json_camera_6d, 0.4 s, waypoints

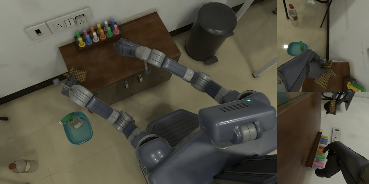R -83 -256 1146, -28 -63 72, -96 17 -22, 42, tips 15 8 124, 15 86 126, 6 44 74, -10 40 66, -22 39 59. L -326 -64 1054, -8 -68 73, 67 -58 -46, 2, tips 11 -37 124, 22 -53 126, 2 -55 129, -13 -49 122, -28 -49 109. Base. Camera 1479, 4 -32 -95
{"right": {"position": [-0.083, -0.256, 1.146], "rotation": [-0.018, 0.755, 0.656, -0.959, 0.172, -0.224], "gripper": 0.042, "thumb": [0.015, 0.008, 0.124], "index": [0.015, 0.086, 0.126], "middle": [0.006, 0.044, 0.074], "ring": [-0.010, 0.040, 0.066], "little": [-0.022, 0.039, 0.059]}, "left": {"position": [-0.326, -0.064, 1.054], "rotation": [-0.735, -0.459, -0.500, 0.674, -0.578, -0.461], "gripper": 0.002, "thumb": [0.011, -0.037, 0.124], "index": [0.022, -0.053, 0.126], "middle": [0.002, -0.055, 0.129], "ring": [-0.013, -0.049, 0.122], "little": [-0.028, -0.049, 0.109]}, "base": [0.000, 0.000, 0.000]}

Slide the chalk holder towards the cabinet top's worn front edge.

{"right": {"position": [-0.188, -0.258, 1.154], "rotation": [0.144, 0.641, 0.754, -0.898, 0.405, -0.173], "gripper": 0.041, "thumb": [0.015, 0.008, 0.124], "index": [0.015, 0.085, 0.125], "middle": [0.006, 0.044, 0.075], "ring": [-0.010, 0.040, 0.066], "little": [-0.021, 0.039, 0.059]}, "left": {"position": [-0.326, -0.063, 1.054], "rotation": [-0.741, -0.454, -0.495, 0.668, -0.581, -0.466], "gripper": 0.000, "thumb": [0.020, -0.072, 0.108], "index": [0.019, -0.030, 0.116], "middle": [0.005, -0.037, 0.120], "ring": [-0.012, -0.047, 0.122], "little": [-0.028, -0.049, 0.109]}, "base": [0.000, 0.000, 0.000]}
